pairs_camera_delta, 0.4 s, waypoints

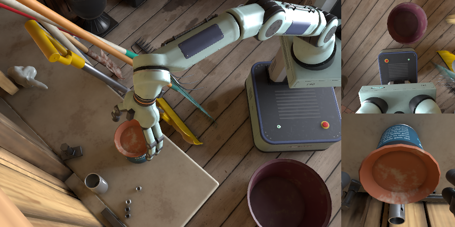R -109 64 959, -23 58 78, 71 65 -28, 141, tips 0 -83 177, 15 80 179, -15 80 179. L 738 20 750, 1 38 92, -100 4 -1, 152, tips 0 92 177, 15 -91 178, -15 -91 178. Camera 1990, -1 -38 -93

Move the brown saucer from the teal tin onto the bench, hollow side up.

R: position x=-1 y=+4 z=+8 rotation rx=+0.0 ry=+0.2 rz=+0.4 grip=-6 thumb thumb_x=+0 thumb_y=+6 thumb_z=+1 index index_x=+0 index_y=-4 index_z=+1 middle middle_x=+0 middle_y=-4 middle_z=+1 | L: position x=+0 y=+0 z=+0
